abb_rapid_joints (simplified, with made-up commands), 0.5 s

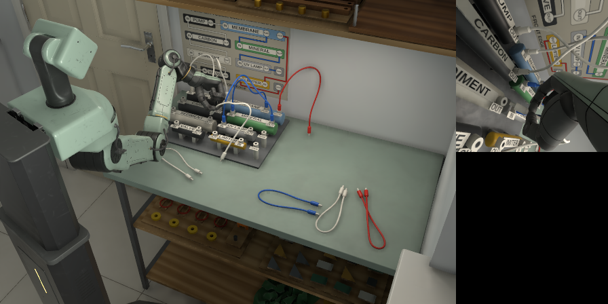R joints -29 46 78 -51 -107 -6, 699 152 133, -19 -68 -71, 98 -11 -16, 0, tips 24 45 129, 27 61 131, 8 55 75, -14 52 67. Torso joints 532. Base. Camera -414 -946 1249, 55 52 -65, 66 -75 -4
MoveAbsJ [-29.5,45.9,77.9,-51.3,-107.4,-6.3], v10, fine, tool0;
g_MoveTo 0.0;
Set_thumb [24.1,45.2,129.4];
Set_index [26.9,61.4,130.6];
Set_middle [8.3,54.7,74.9];
Set_ring [-14.1,52.2,66.9];
Set_torso [531.6];
Set_base [0.0,0.0,0.0];

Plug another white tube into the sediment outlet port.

MoveAbsJ [-32.3,42.6,81.2,-52.6,-101.2,-18.0], v40, fine, tool0;
Set_thumb [23.7,57.7,122.2];
Set_index [27.3,50.2,123.3];
Set_middle [8.3,53.7,75.9];
Set_ring [-14.2,51.5,67.1];
Set_base [-0.2,0.0,0.0];
